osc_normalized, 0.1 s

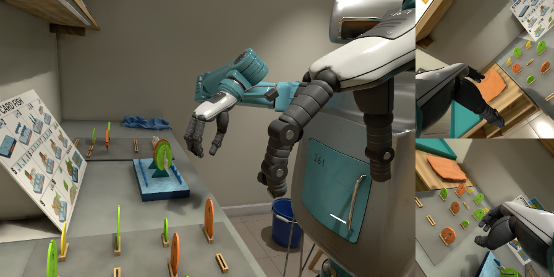R 445 -82 207, 5 1 -100, 95 29 5, 22, tips 15 29 124, 24 65 125, 6 66 126. L 450 289 317, 0 0 -100, -100 0 0, 96, tips 15 12 123, 21 -106 124, 4 -106 125. Base. Camera 623 459 399, -30 -91 -28, -95 29 9

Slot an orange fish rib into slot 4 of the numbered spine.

[-0.019, 0.067, -0.095, 0.002, -0.007, -0.102, 0.54, 0.000, 0.000, 0.000, 0.000, 0.000, 0.000, 0.000, 0.000, 0.000, 0.000, 0.000, 0.000, 0.000, 0.000, 0.000, -1.00, 0.000, 0.000, 0.000, 0.000, 0.000, 0.000, 0.000, 0.000, 0.000, 0.000, 0.000, 0.000]
